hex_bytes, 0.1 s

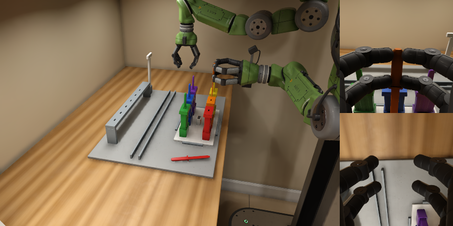R 71 410 1186, 0 100 0, 97 0 -25, 41, tips 19 -28 147, 18 29 147, -18 28 146, -18 -29 146. L 139 318 858, -97 0 25, 25 0 97, 8, tips 19 13 129, 18 -11 129, -18 -12 130, -18 12 130. Base. Camera 549, 0 49 87, 100 0 0

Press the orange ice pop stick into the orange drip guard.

800800800800800800AD58008008008008008008008008008008008007F37FE80380F8007EFFFF800800800800800800800800800800800800800800800
